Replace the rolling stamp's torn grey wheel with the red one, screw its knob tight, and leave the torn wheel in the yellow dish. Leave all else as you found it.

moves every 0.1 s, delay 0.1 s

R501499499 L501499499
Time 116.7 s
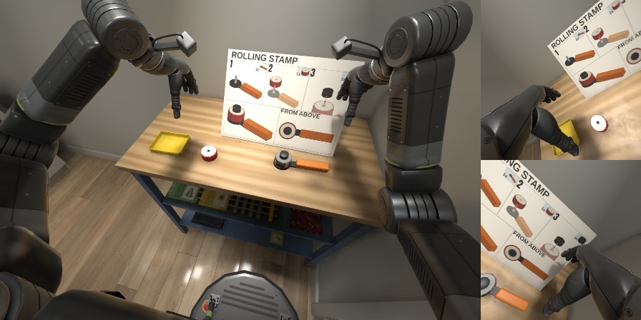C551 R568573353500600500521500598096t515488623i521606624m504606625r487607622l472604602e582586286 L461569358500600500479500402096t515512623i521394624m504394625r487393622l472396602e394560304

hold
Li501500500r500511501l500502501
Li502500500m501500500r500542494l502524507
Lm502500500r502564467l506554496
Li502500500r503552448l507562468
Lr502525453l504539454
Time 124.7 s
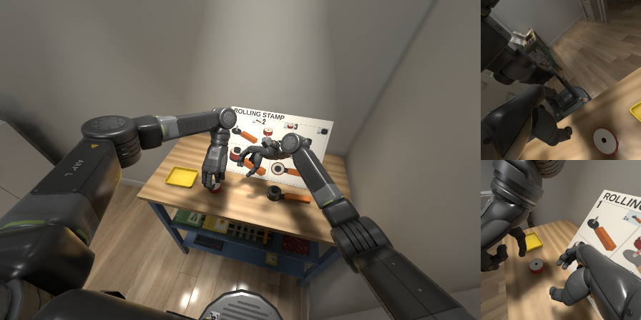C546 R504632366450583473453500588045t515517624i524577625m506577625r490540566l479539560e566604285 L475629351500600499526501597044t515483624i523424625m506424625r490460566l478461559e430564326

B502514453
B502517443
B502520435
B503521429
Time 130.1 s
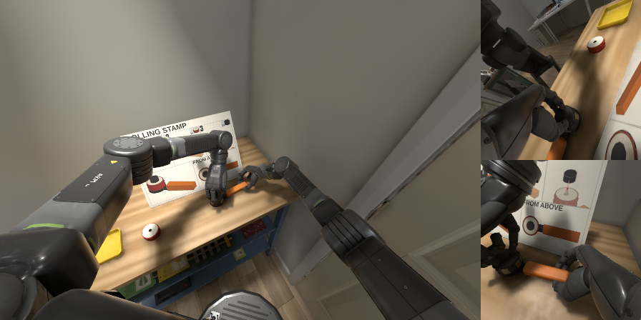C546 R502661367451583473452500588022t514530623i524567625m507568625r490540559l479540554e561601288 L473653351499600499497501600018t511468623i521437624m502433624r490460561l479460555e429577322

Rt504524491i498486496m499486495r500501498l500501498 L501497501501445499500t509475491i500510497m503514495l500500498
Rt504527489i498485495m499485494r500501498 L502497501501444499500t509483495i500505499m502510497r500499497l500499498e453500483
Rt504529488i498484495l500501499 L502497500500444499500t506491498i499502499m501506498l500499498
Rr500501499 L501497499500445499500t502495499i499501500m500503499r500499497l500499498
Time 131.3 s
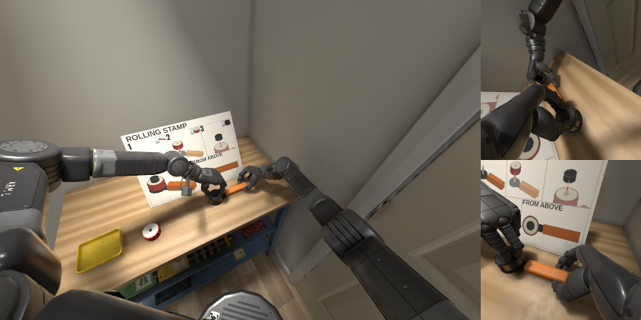C546 R503661367451583473452500588022t516529624i523566625m507566624r490543556l478542551e561601288 L473653351500600500408500461020t515470624i523437624m506434624r490457556l478458551e395564308

L501499498500476500500t503478492i499510497m499511496
Rt501524492i499487496m499488496 L501499499500474500500t502481494i499508498m500510497
Rt500519494i499489497m499491497 L500498500501473500500t502483495i499507498m500509497
L500498500501471500500t502485496i499506499
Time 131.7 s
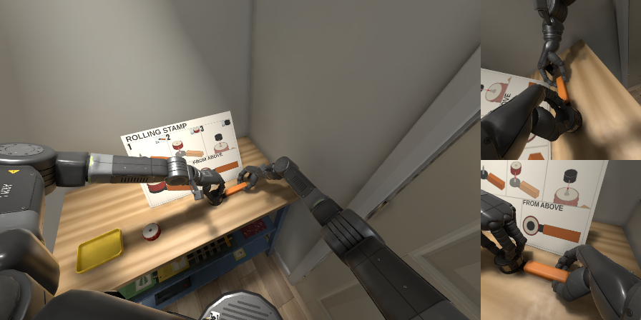C546 R502661367451583473452500588022t516529624i523566625m507566625r490543556l478542551e561601288 L474653351500600499427499432020t515470624i524437625m506434625r490457556l478458551e392570304

Rt500519494i499490497 L500499500500462500500t502487496i499505498m500507497e505521498
Rt500522493i499488497m500490496 L501499500500453500500t502489497i499505499m500508497
Rt500523492 L501498500500448500500t501490498m500507498
Rt501525491i498487496m499488495 L501498499500446500500t501488497m500509497e532525514
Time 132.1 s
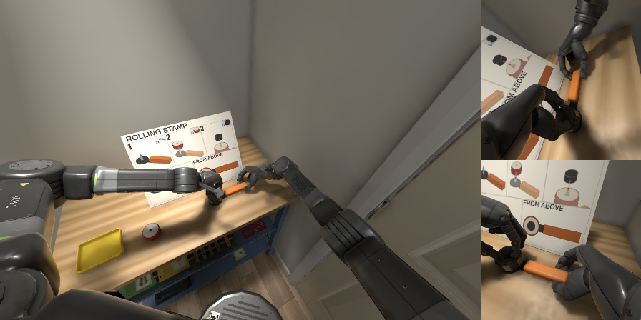C546 R502661367451583473452500588023t516529624i524566625m506566625r490543556l478542551e561601288 L474653352500600499467500406021t516470624i524436625m506433625r490457556l478458551e395577304

Rt501528489i498485495m499487495 L500499499500445501500t501485496i499507498
Rt501531487i498483494m499485494 L500499499500445501500t501487496i499506498e542523516
Rt501532486 L500499498500446501500t501489497i499505498m500508497
L500498498500450502500t500490497m500507497
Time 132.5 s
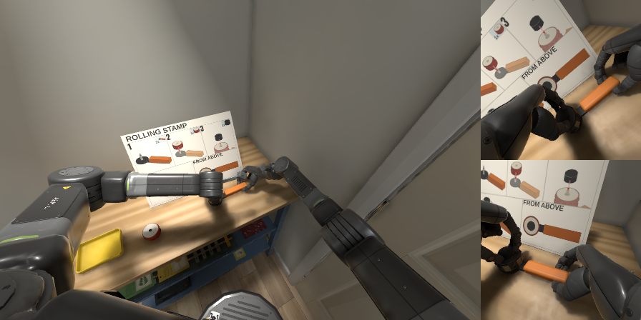C546 R502661367451583473452500588022t516529624i524566625m507566625r490543556l478542551e561601288 L474652352502600500552499415021t516471624i524436625m506434625r490457556l478458551e413590311

Rt501531487 L499498498499468502500i499504499m500506498
Rt501529488i498484495m499486494 L499498498500487501500t500488497m500506498
Rt501528489i498485495 Lt500484495i499505498m500508497
Rt501526490i498486496m499487495 Lt500483495i499506498
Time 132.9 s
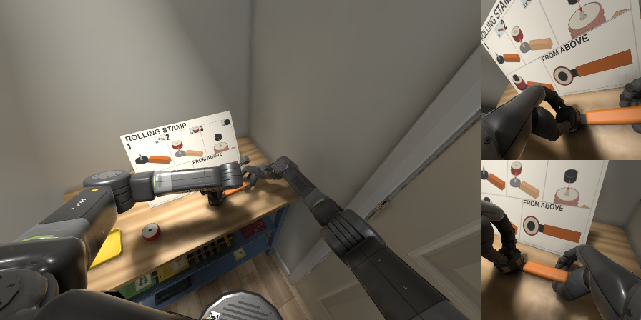C546 R502661367451583473452500588022t516529624i524566625m507566625r490543556l478542551e560601288 L474652351500600500581500442021t516472624i524436625m506434625r490457556l478458551e420594312

Rt501525491i498487496m499488495 Lt500488497i499504499m499506498
Lt500496499i500501500m500502499
Rt500524491 Lt500501500i500499500m500499500
Lt500502500i500499500m500498500
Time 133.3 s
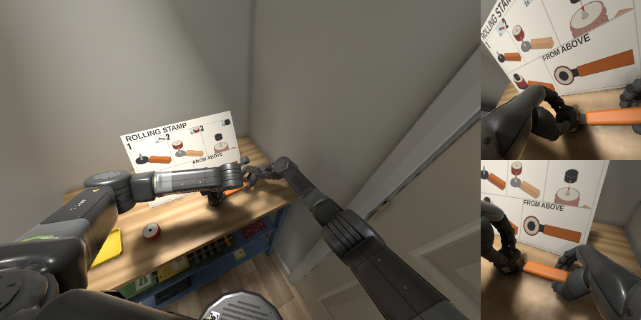C546 R502661367451583473452500588022t516529624i524566625m507566625r490543556l478542551e561601288 L474652351500600500581500442023t516472624i524436625m506434625r490457556l478458551e420594312

Lt500502500i500498500m500498500
Lt499502500i500497500m500497500
Lt499505500i500494500m500495500r500501501l500501501
Li500494500r500503503
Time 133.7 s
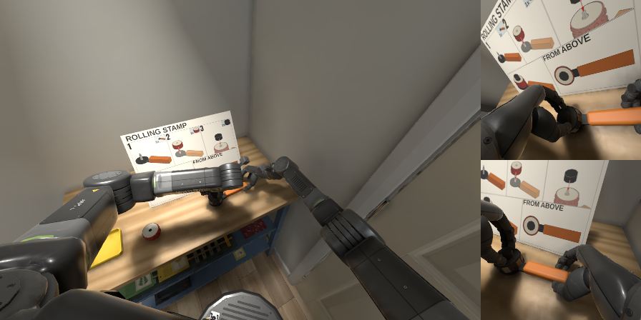C546 R502661367451583473452500588022t515529624i524566625m507566625r490543556l478542551e561601288 L473652351500600500581500441030t516476625i524432625m506430625r490457556l478458551e420593312

Rt500521493i498489496m499490496 Lr500502506l501502505
Rt500516495i499491497m499492497 Lt499501500l501501503
L501499499500504500500l501501506
Rt501520494i499490497m500491497 L501499500500522500500r500500502e484488500
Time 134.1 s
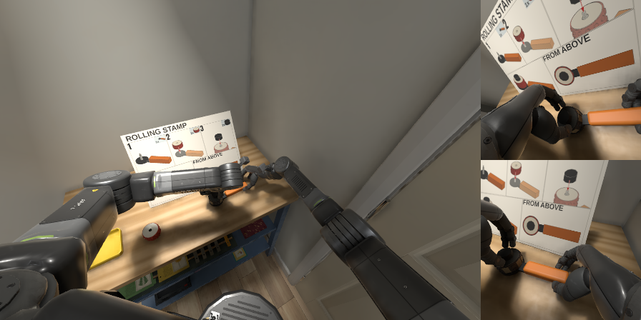C546 R502661367451583473452500588023t515528624i524566625m506566624r490543556l478542551e561601288 L473652351500600500580500440037t515479625i524428625m506427625r490460562l478460555e420593312

Rt501522493i498489497m500490497 L501499500500542500500r500500502l500501504
Rt502527490i498486496m499488495 L500498499500552500500r500500502
Rt501526491i498487496m499488496 L500498498500555500500r500500502e457475487
Rt501525491 L500498498500555500500r500500502
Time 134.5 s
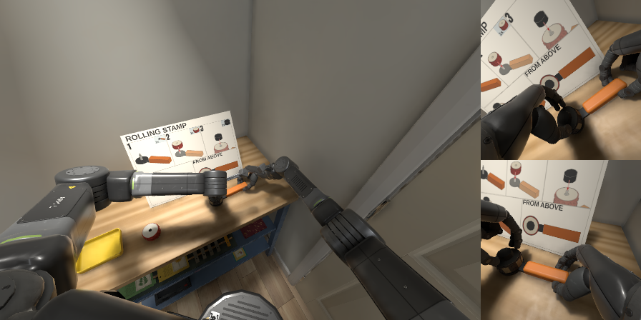C546 R502661367451583473452500588022t515529624i523566625m506566624r490543556l478542551e561601288 L474652352500600500534500406037t515479625i524428625m506427625r490460564l478461559e409587310

L501499498500555499500
L501499498500554499500e470473487
Rt502523492i499488497m499489496 L500498498500551499500
L500497500501543499500
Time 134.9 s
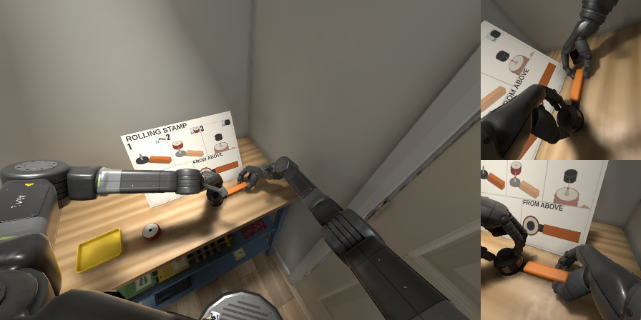C546 R502661367451583473452500588022t515529624i523566625m506566625r490543556l478542551e561601288 L474653351499600499450499414037t515479625i524428625m506427625r490460566l478461559e393574304

L501498500501534499500
Rt501522492i499489496m500490496 L502499499500529499500e504475510
L501498499499527499500
Rt501521493i499489497m500491497 L500497500500524500500
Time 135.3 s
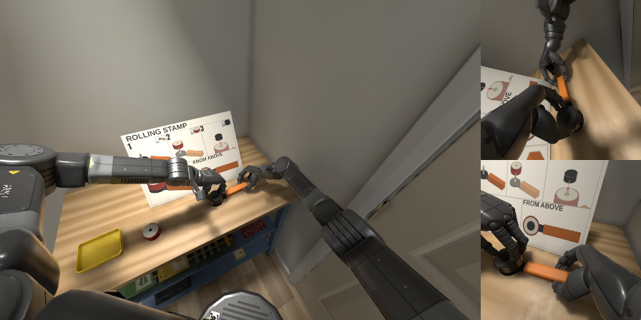C546 R502661367451583473452500588022t515529624i523566625m506566625r490543556l478542551e561601288 L474653351500600500420500440037t515479625i524428625m506427625r490460566l478461559e393567306

Rt501522493i499489497m499490497 L500498501501521500500
Rt501523492i499488497m499490496 L501499499501520500500e502505501
L501499499500520500500
L500499498499520500500e499524495
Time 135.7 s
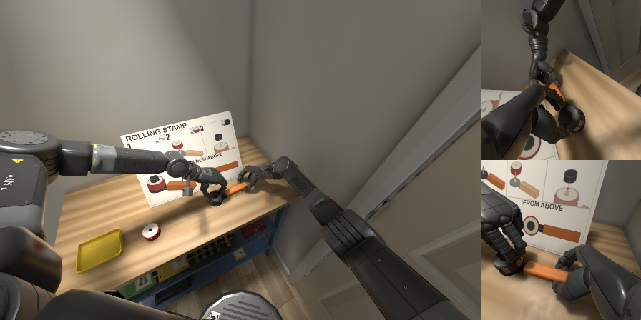C546 R502661367451583473452500588022t515529624i524566625m506566625r490543556l478542551e561601288 L473652352499600500404500471037t515479625i524428625m506427625r490460566l478461559e396563309

Rt501522493i498489497 L501498499500526500500e502527496
L501499498500537500500e511533500
L501499498500546500500
L501499499500552500500
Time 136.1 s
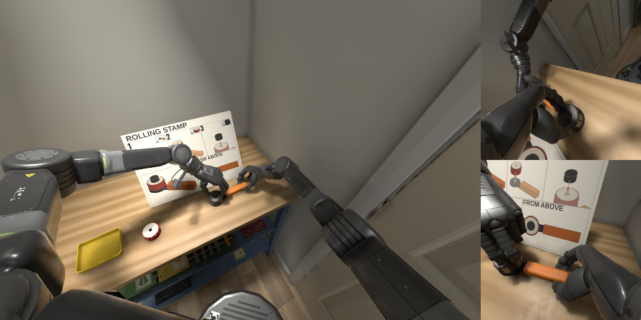C546 R503661367451583473452500588022t515529624i523566625m506566624r490543556l478542551e561601288 L474652351500600500402500520037t515479625i524428625m506427625r490460566l478461559e401575309

L502499499501554500500
Rt502524492i499488496 L502499499501555500500
Rt502527490i499486495m500488495 L500499499500554501500e550500522
Rt503530488i498485495m499487495 L500498500500555501500
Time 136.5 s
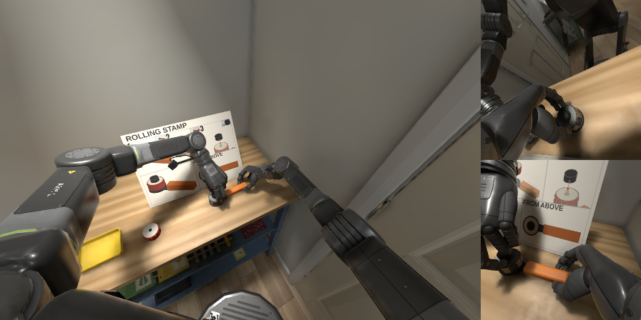C546 R502661367451583473452500588022t515529624i524566625m506566624r490543556l478542551e561601288 L474652351501600500444501583037t515479625i524428625m506427625r490460566l478461559e418578318

Rt502525491i498487496m499489496 L500498500501555501500e548492517
Rt501522493i499489497m499491497 L500499499501555502500
Rt502524492i499488496m500490496 L500498500502548502500
Rt502527490i499486496m500488496 L500499500501529502500e519494504
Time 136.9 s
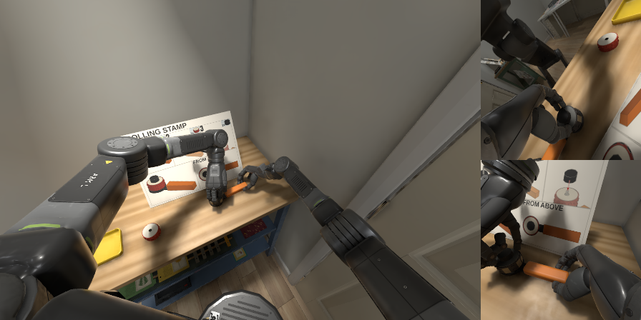C546 R502661367451583473452500588022t515529624i524566625m506566625r490543556l478542551e561601288 L474652351501600499517500599037t515479625i524428625m506427625r490460566l478461559e434576323

Ri498486495
Rt501519494i499490497m499491497
Rt502521493i498489497
Rt501520494i499490497
Rt502524492i498488496m500490496 Lt500498500
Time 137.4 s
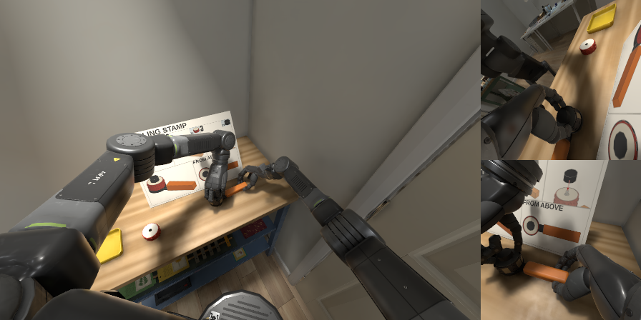C546 R502661367451583473452500588022t515528624i523566625m506566625r490543556l478542551e561601288 L473652351500600500526500597037t515479625i524428625m506427625r490460566l478461559e436575324

Rt502525491i499487496m500489496 Lt500494500i500504501m500504501
Rt502524491
Rt501520493i499490497m499491497 Lt500495500i500505500m500504500
Lm500503500
Lt501486496i499508498m500508497r500500499l501500499
Rt502521493 Lt503471489i498515495m499515494r500500497l501500497
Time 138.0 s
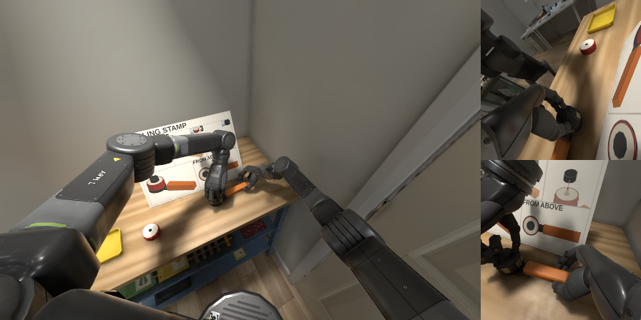C546 R502661367451583473452500588022t515528624i524566625m506566625r490543556l478542551e561601288 L473652351500600500525500597025t515472624i524433625m506432626r490460566l478461559e436575324

Rt502522493i499489497 Lt504461482i497520493m499520491
Rt502524491i498488496m499489496 L501498499t504465484i498517494m499518492r500500497
Rt503528489i498486495m499488495 L501498499500485500500t504467486r500500497l501499497
Rt503531488i498484495m499486495 L500498499501463500500t503469487i498515495m500517493
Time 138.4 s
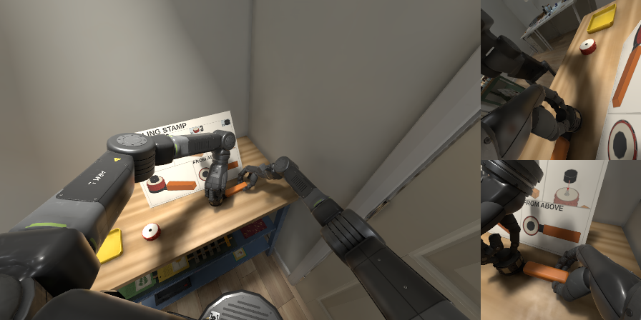C546 R502661367451583473452500588022t515529624i523566625m506566625r490543556l478542551e561601288 L474652351500600500518500598020t515469624i524436625m505433625r490460562l479461556e435575323

Rt504532487i498483494m500485494 L499498499501449500500t503474490i497513496m500514495r500500497e466504492
L500498499500446499500t502478492i497510497m500512496r500499497l500500498
Rt504531487i498484494m500486494 L501498499500445499500t502482494i498508498m500510497l500500498e455500486
Rt503529489i498485495m499487495 L501498499500445499500t501485495i499507498m501508497r500499497l500500498
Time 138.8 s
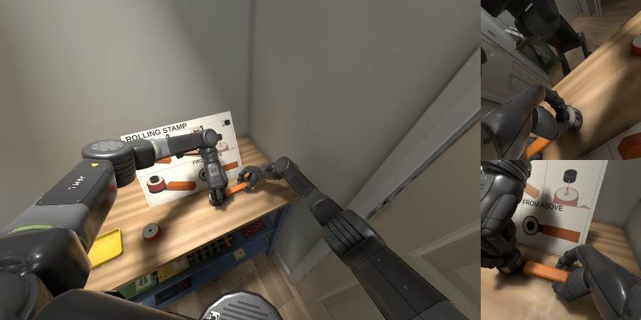C546 R502661367451583473452500588022t515529624i523566625m507566624r490543556l478542551e561601288 L473653351499600500446500584021t515470624i524435625m505433625r490459558l479460553e419577319

Rt503528489 L501497499501445499500t501488496i499507498l500499498
Ri498486495m499488495 L501498499500446500500r500499498
Rt503527490 L501498499500447500500e461491478
Rm499488496 L501498499501449500500t501481494i498508498m499510497r500498499l500499500e469481484
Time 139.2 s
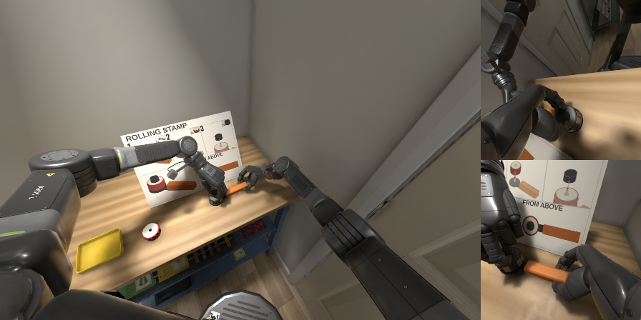C546 R503661367451583473452500588022t515529624i523566625m506566624r490543556l478542551e561601288 L473652351499600500405499530022t515471624i524436625m507433625r490459556l478459551e405576312

Rt502524491i499487496m499490496 L502497499501456499500t502475492i498511497m499512496e480474492
Rt501522493i499488497m499491497 L502497499500467499500t502474490i498512496m499513495e491474499
Rt501519494i499490497m500492497 L501498500500476499500t503474491e498477503
Rt502523492i499488496m500490496 L501499500500479500500t503477492i498510497m500512496
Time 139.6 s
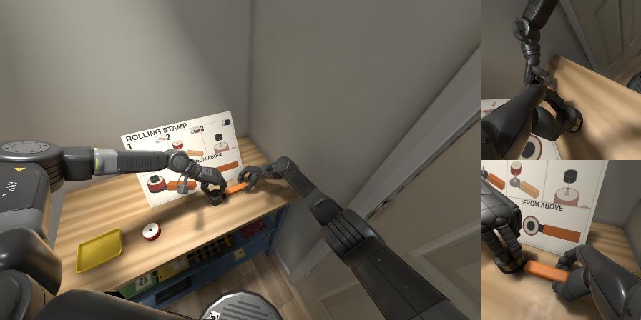C546 R503661367451583473452500588022t515529624i523566625m506566625r490543556l478542551e561601288 L474652351499600500403499474021t515470624i524436625m506433625r490457556l478458551e396567308

Rt502525491i499486496m500489496 L501499499500480500500t503478493i498509497m500511496
Rt502529489i499485495m500488495 L502498498500479500500t502481494i498508498m500510497
Rt501523492i499488496m500490497 L501498498500477500500t502483495i498507498m500508497
Rt501526491i498486496m499489496 L501499499500475500500t502485495i498506498
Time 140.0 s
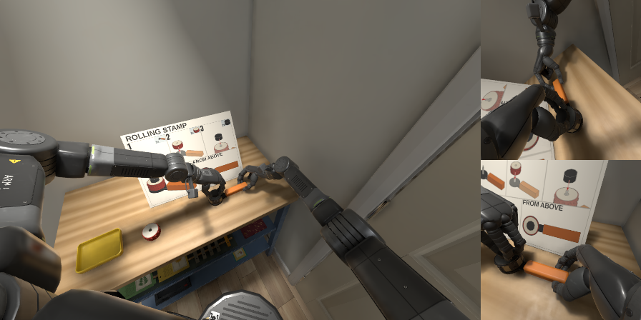C546 R502661367451583473452500588022t516529624i524566625m507566624r490543556l478542551e561601288 L474652351500600500417500444021t515471624i524436625m505433625r490457556l478458551e394563308

Rt502529489i498485495m499487495 L500499500500474500500t502486496m501507497
Rt502532486i498483494m499485494 L500499500500473500500t501487496i499506498
Rt502526490i498486495m499488495l500500499 L500498500500464501500t502483495i499508498m500509497
Rt501523492i498487496m499490496 L501498500500453501500t502480493i499509497m500511496e512524503
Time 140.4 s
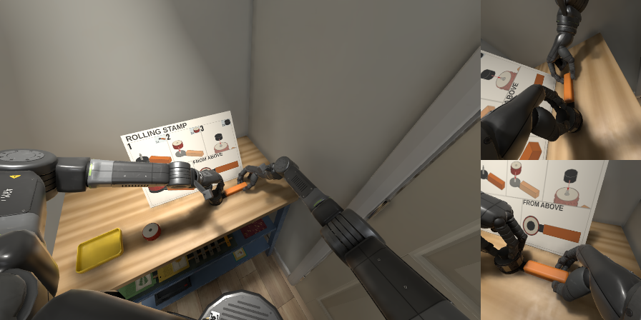C546 R502661367451583473452500588022t516529624i524566625m506566624r490543556l478542551e561601288 L474652351500600499448499415022t515471624i524435625m506433625r490457556l478458551e393572304

Rt501526491i498486496m499489496 L501498499501446500500t502478493i498510497m500512496
Rt502529489i498484495m500487495l501500500 L501499499501445500500e531525514
Rt502530488 L501499499500445501500i498511497
Rt501529489 L500499499500445501500t502480493e542523516
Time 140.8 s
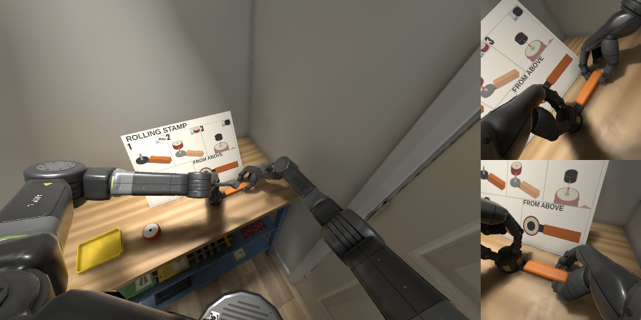C546 R502661367451583473452500588022t516529624i523566625m507566625r489543556l478542550e561601288 L474652352501600500523500403021t515470624i524435625m507433625r490457556l478458551e405583309

Rt501528489 L500499498500445501500t502481494i498510497m499511496
L500498499500448501500t502483494i498509497m499510496e541519510
Rt501527490i499485495m499488495 L500498498499465501500t502484495i498508498m499509497
L500498498499486501500t501485495
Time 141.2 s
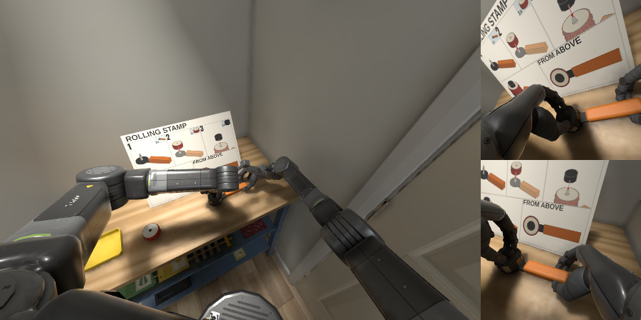C546 R502661367451583473452500588022t516529624i523566625m507566625r489543556l478542550e560601288 L474652352500600500579500439021t516471624i524436625m506433625r490457556l478458551e419591313

Rt500526490 Lt501483495
hold
Rt500525491i498486496m499489496 Lt500486496i498506498m500506498
Lt500495499i499502499m500502499
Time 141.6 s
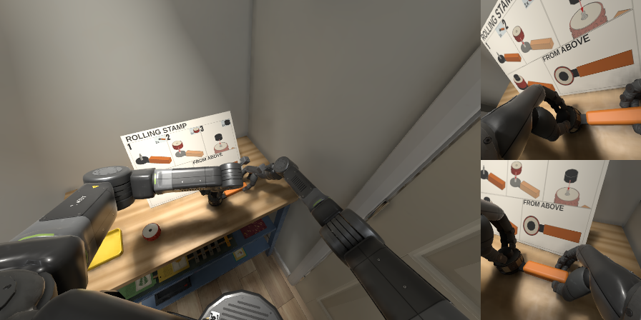C546 R502661367451583473452500588022t516529624i524566625m507566625r489543556l478542550e560601288 L474652351500600500581500441022t516472624i524436625m506434625r490457556l478458551e420591313

Lt500501500i500499500m500499500
Rt500524491i498487496 Lt500501500m500499500
Lt500501500i500498500m500498500
Rt501523492m499490496 Lt500501500i500497500m500497500
Lt500504499i500494500m500495500r500501501l500500501
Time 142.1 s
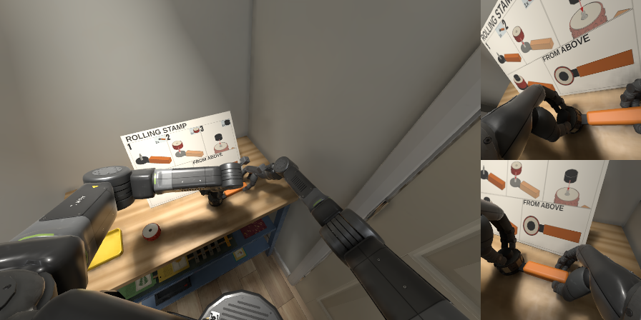C546 R502661367451583473452500588022t515529624i524566625m507566625r489543556l478542550e560601288 L474652351500600500581500441026t516474624i524434625m506432625r490457556l478458551e420591313

Lt499505499i500494500r500502504l501502503
Lt499505500l500501503
Lt499502500r500501507l501502505
Lm501500500r500501505
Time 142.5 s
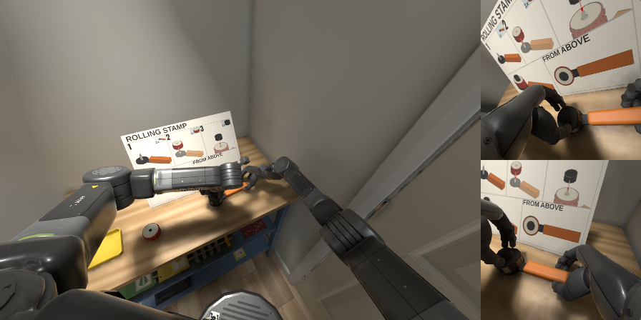C546 R502661367451583473452500588022t515529624i524566625m506566625r489543556l478542550e561601288 L474652351500600500581500441036t516479624i524428625m506428625r490459559l478460554e420591313

Rt501524491m499489496 Lt500499500r500501504l500500503
L501499498501502500500r500500502l500500502
L501499498501519500500r500500502l500500502
Rt502526491i498486495 L500499499500540500500
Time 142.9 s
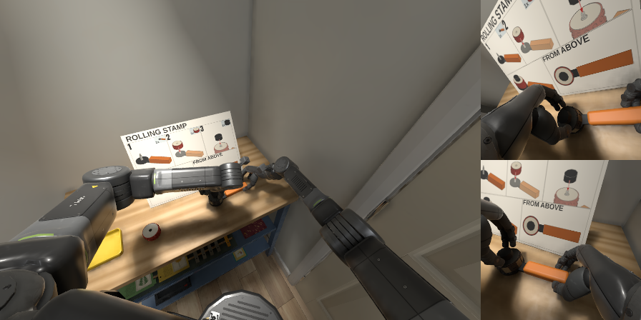C546 R502661367451583473452500588022t515529624i524566625m506566625r489543556l478542550e560601288 L474652351500600500578500438037t515479624i524427625m507427625r490460564l478460558e418590313

L499498499500552500500e459477491
L500498499500555500500
L501498498500555500500
Rt502524491i498487496 L501499498500555499500e465475485
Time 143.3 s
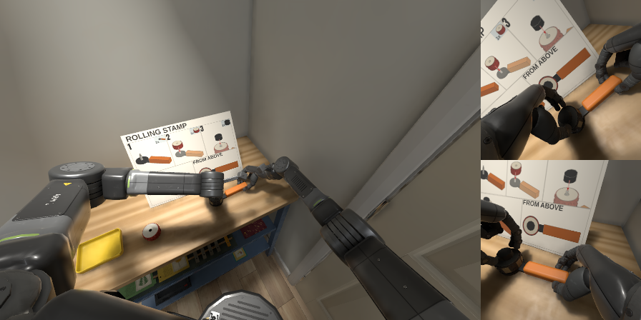C546 R502661367451583473452500588022t515529624i524566625m506566625r489543556l478542550e561601288 L474652351499600500517500401037t515479624i524427625m507427625r490460566l479461559e402581308

Rt501520494i498489497m500492498 L501498499500554499500
Rt501519494i499490497 L501498499500553499500
L501498499500544499500e489475498
Rm500492497 L501498500501534499500
